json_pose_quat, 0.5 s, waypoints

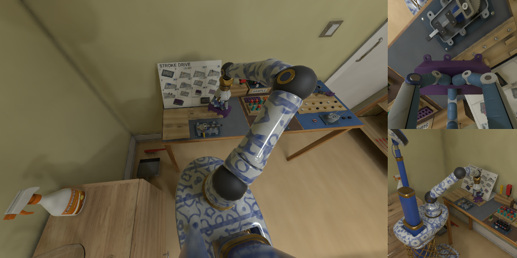R 517 -169 107, 0 0 -100, 97 24 0, 9, tips 0 -12 132, 9 3 130, -14 8 133. Base. Head -14 57. Camera 7 134 727, 52 -13 -84, -25 -97 0
{"arm": {"position": [0.517, -0.169, 0.107], "rotation": [0.001, 0.615, 0.789, 0.000], "gripper": 0.009, "thumb": [0.000, -0.012, 0.132], "index": [0.009, 0.003, 0.130], "middle": [-0.014, 0.008, 0.133]}, "base": [0.000, 0.000, 0.000], "head": [-0.251, 1.001]}

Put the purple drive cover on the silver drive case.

{"arm": {"position": [0.470, -0.081, 0.096], "rotation": [-0.003, 0.346, 0.938, -0.001], "gripper": 0.000, "thumb": [0.000, -0.006, 0.129], "index": [0.003, 0.007, 0.128], "middle": [-0.004, 0.000, 0.126]}, "head": [-0.253, 1.000]}
